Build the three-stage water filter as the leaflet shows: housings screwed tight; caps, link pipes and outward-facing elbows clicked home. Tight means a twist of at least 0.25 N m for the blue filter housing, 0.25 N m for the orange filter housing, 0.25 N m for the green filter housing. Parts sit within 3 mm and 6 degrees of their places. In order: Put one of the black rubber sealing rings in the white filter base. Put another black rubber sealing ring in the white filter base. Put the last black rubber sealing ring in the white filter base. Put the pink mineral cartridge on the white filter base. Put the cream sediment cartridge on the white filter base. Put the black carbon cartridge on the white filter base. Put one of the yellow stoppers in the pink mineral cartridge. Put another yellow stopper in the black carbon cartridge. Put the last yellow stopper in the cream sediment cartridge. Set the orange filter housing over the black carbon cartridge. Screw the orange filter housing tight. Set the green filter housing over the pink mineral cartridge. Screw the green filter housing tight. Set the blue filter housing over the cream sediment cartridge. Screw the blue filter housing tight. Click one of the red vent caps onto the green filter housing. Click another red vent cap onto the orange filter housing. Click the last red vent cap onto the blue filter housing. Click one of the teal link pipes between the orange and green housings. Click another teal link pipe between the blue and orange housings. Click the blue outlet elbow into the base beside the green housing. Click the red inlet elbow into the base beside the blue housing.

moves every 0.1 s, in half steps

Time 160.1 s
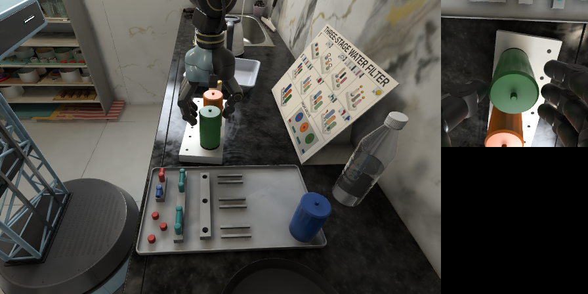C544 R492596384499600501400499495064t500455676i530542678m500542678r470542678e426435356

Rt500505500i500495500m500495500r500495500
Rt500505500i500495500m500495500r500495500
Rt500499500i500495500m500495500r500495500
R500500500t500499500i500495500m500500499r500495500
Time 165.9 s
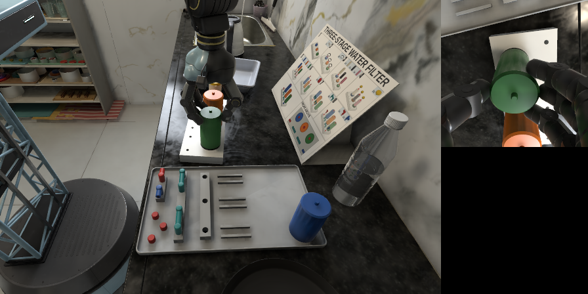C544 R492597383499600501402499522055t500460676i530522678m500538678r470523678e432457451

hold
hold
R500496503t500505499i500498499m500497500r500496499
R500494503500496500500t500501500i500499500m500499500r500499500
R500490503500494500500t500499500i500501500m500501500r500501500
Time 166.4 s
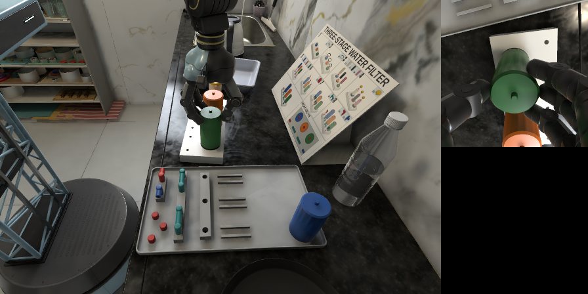C544 R492597384500600501402499522057t500459676i530522678m500539678r470524679e431456451

R499484502500492500500
R499480502500490500500t500499500i500500499m500501500r500501500e492490501
R500478500500482500500t500499500i500500499m500501500r500502500e491488498
R500486500500458500500t500495500i500503499m500504500r500505500e496482486
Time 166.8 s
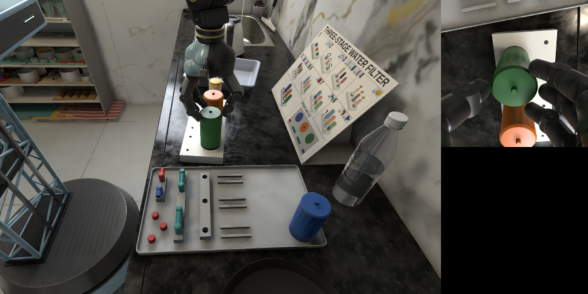C544 R492593384500600501401500514059t500458676i530525678m500540678r470525679e430454451

R500494497500432500500t500492500i500512500m500508500r500511500e499474473
R500500497499412502500t500492500i500516500m500508500r500514499
R500500497499404502500t500495500i500516500m500505500r500515499
R500500500500402500500t500498500m500501500
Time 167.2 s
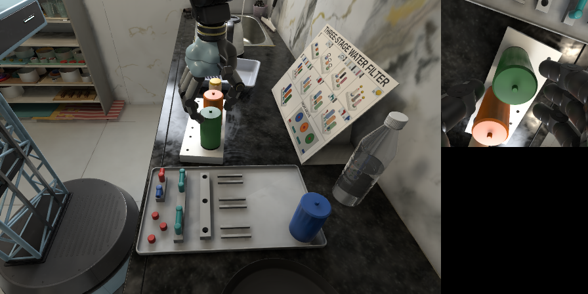C544 R492593384499600501408499460074t500451676i530539678m500548678r470538678e429449444

R500500500500400500500t500501500m500499500e497468456
R498498499500400500500t500502500m500498500
R500498500500398500500t500503500m500497500
R501498498500398500500m500497500
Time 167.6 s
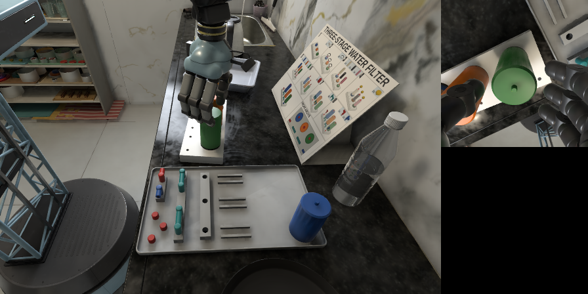C544 R492593384499600500456499410071t500452676i530544678m500546678r470544678e429442435

R501500498500398500500e499476457
R500500500500396500500
R499500502497394500500
R501498498498394499500
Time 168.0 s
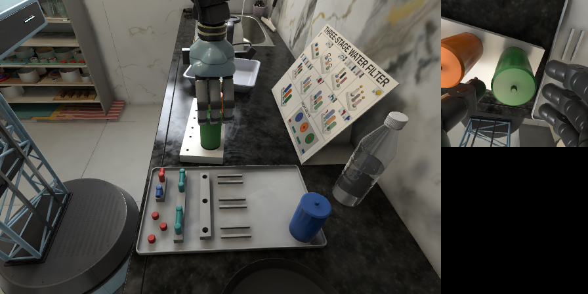C544 R492593384499600499528499404068t500453676i530544678m500545678r470544678e428437426

R500500500500394500500
R502500501500392500500
R500500500500390500500
R500498500500390500500
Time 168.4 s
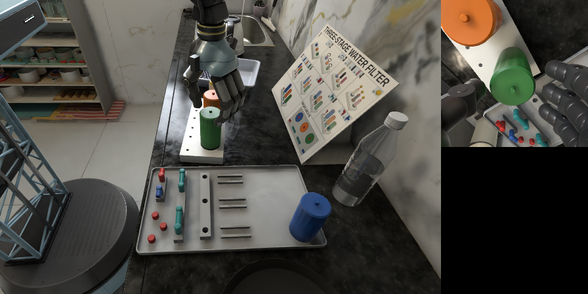C544 R493593384500600498587499450068t500453676i530544678m500544678r470544678e427432414

R500498500500388500500
R499500502499386502500e496486445
R499500502500384500500
R497500500500384500500
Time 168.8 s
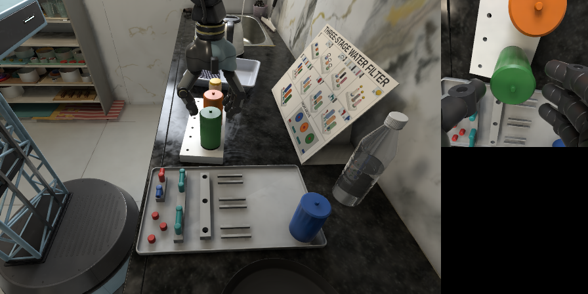C544 R493593384501600499596499527068t500453676i530544678m500544678r470544678e427429402

R498500499500384500500
R498500499500384500500e498494443
R499500502500384500500
R499500502500384500500
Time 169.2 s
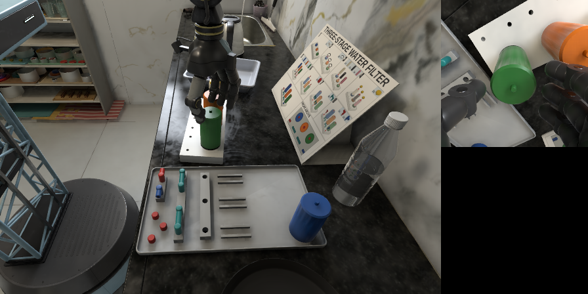C544 R492593384502600500546499589068t500453676i530544678m500544678r470544678e426428390

R498500499500384500500
R498500499500384500500
R498500499500384500500
R498500499500384500500
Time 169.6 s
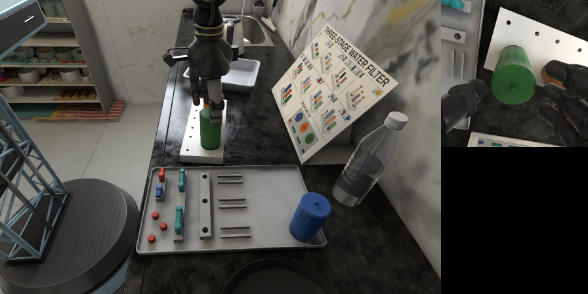C544 R492593384501600501466499594068t500453676i530544678m500544678r470544678e425428376

R498500499500384500500
R498500499500384500500
R498504499500390500500e501516446
R500512497500402500500
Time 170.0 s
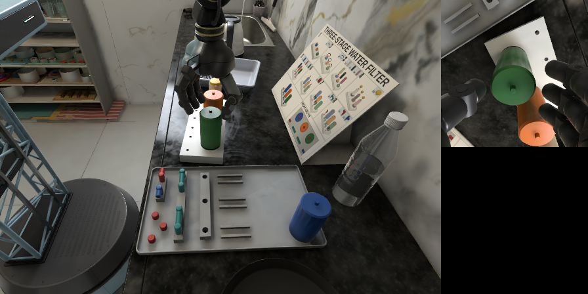C544 R492593384500600502409499540068t500453676i530544678m500544678r470544678e425431364

R501518498500420500500
R500520500500442500500
R500516500500464500500
hold
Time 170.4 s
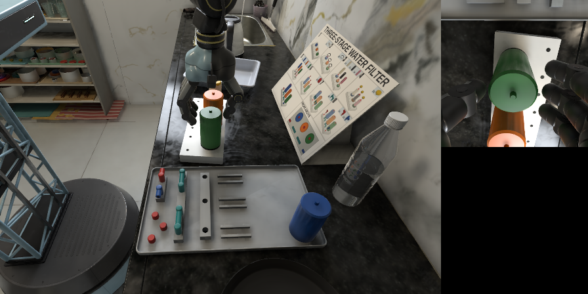C544 R492596384499600501400499497068t500453676i530544678m500544678r470544678e427435358

R500504500
hold
hold
Rt500501500i500499500m500498500r500499500
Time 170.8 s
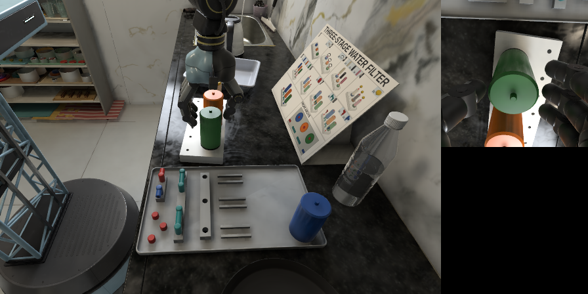C544 R492597384499600501400499496068t500453676i530544678m500544678r470544678e427435357

Rt500505500i500495500m500495500r500495500
Rm500495500
Rt500505500i500495500m500495500r500495500
Rt500505500i500495500m500495500r500495500
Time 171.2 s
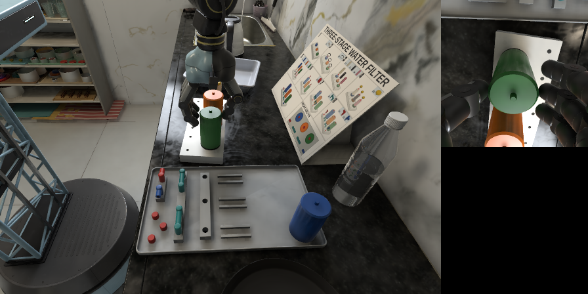C544 R492597384499600501400499496059t500457676i530539678m500539678r470539678e427435357

Rt500505500i500495500m500495500r500495500
Rt500500499i500495500m500495500r500495500
Rt500499500i500495500m500499500r500495500
Ri500495500r500495500
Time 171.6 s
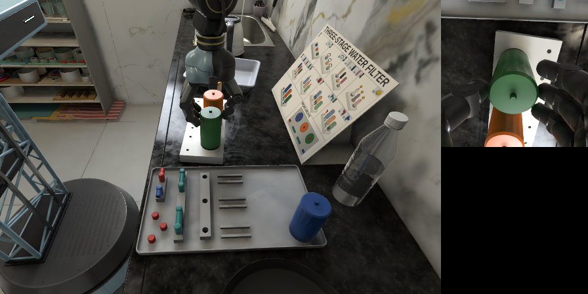C544 R492597384499600501400499496057t500457676i530534678m500537679r470534678e427435357

Ri500495500r500495500
Ri500495500r500495500
Ri500495500r500495500
Ri500495500r500495500
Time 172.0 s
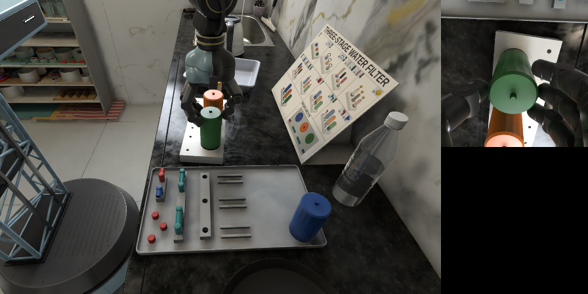C544 R492597384499600501400499496058t500457676i530527678m500538679r470528678e427435357

Ri500495500r500495500
Ri500495500r500495500
Ri500495500r500495500
Ri500495500r500500501
Rt500502500i500499500m500498500r500499500
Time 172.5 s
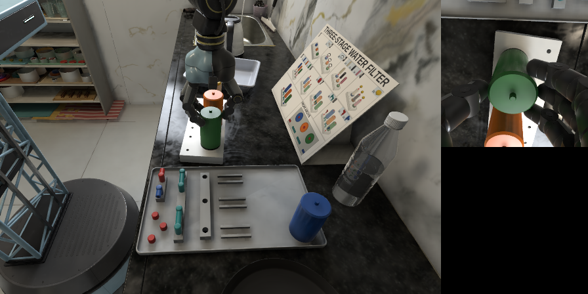C544 R492597384499600501400499496058t500457676i530522678m500538679r470523678e427435357

Rt500508499i500498499m500495499r500496499
Rt500514497i500495498m500492498r500493497
Rt500516496i500493497m500491498r500492497
R500498500500514500500i500492497m500490498r500491497
R500498500500530500500t500515497
R502498501500554500500
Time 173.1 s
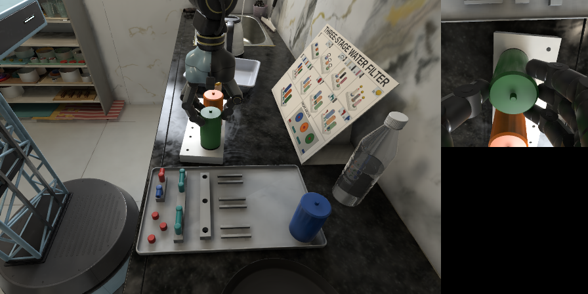C544 R492597384499600502400499505054t500459676i530521678m500536678r470523678e427435359

R502498501500574500500i500493498
R502500501500594500500
R502500501500606500500
R503500503500610500500
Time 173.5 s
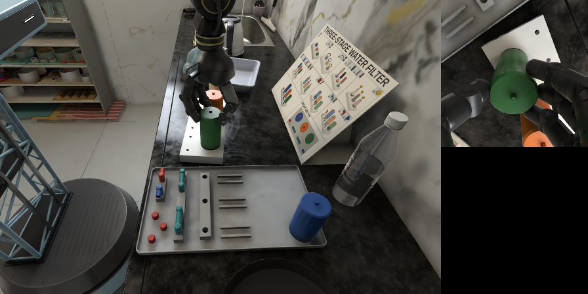C544 R492597384500600502421499561054t500460676i530521678m500536678r470523678e428433367

R504500501498612499500e502488569
R504500501498612499500
R504500501500612500500
R504500501501612498500
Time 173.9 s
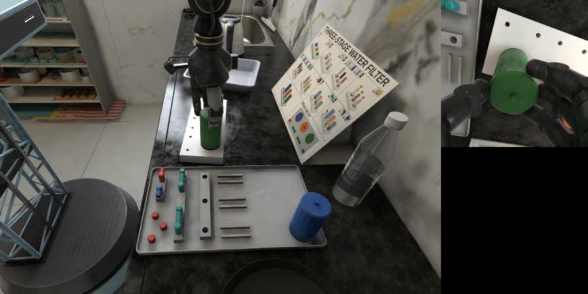C544 R492597384501600501478499597054t500460676i530521678m500536678r470522678e428431379

R506500499500612500500e504498571
R506500499498612499500
R506500499500612500500
R504498498500614500500
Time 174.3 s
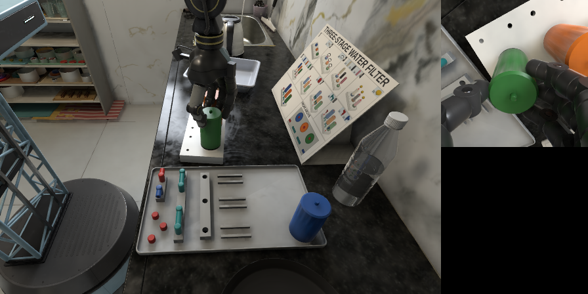C544 R492597384501600500561499579054t500459676i530521678m500536678r470522678e429431392

R504500498500614500500
R504500498498612499500
R504498498498612499500
R504500498500612500500
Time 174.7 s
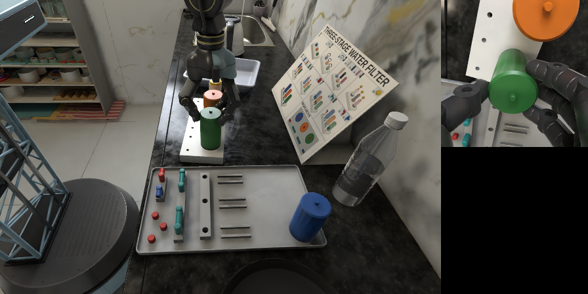C544 R493597384501600499598499522054t500459676i530521678m500536678r470522678e430433405

R503500497500612500500e503518565
R501500498501612498500
R501500498498612499500
R501500498500610500500
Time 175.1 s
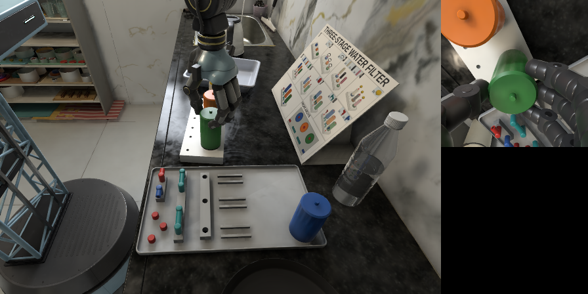C544 R493598384500600499579500438054t500459676i530521678m500536678r470522678e430436417

R501500498500608500500e503526565
R501502498500608500500
R500502500498608499500
R502502501500606500500
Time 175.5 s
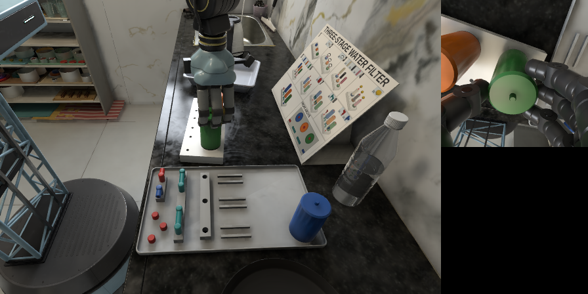C544 R492598383499600499515499401054t500459676i530521678m500536678r470522678e431442428

R502502501500604500500
R502502501500602500500
R502502501500602500500e502534551
R502502501500600500500
